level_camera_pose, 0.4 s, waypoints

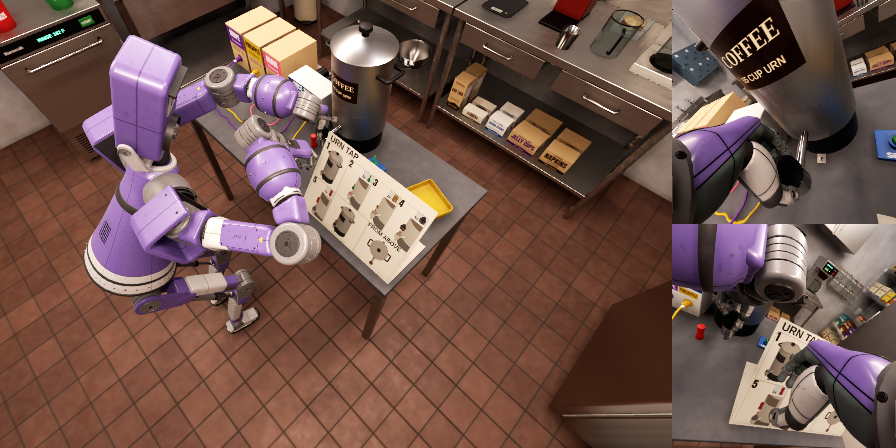R -110 796 653, 0 100 0, 91 0 42, 38, tips 15 20 124, 24 73 125, 7 73 125, -10 41 66. L -49 873 880, 0 100 0, -19 0 -98, 40, tips 14 -18 124, 25 -72 125, 6 -74 126, -10 -41 57. Base. Camera 1872, 0 87 50, 100 0 0
R472699413500600500591500542038t500500500i500500500m500500500r500500500 L488718470500600500481500402040t500500500i500500500m500500500r500500500 B500500500

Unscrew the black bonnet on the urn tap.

R472699413500600500591500542039 L488718470500600500416500446052t502505500i499493500m500494500r500501505
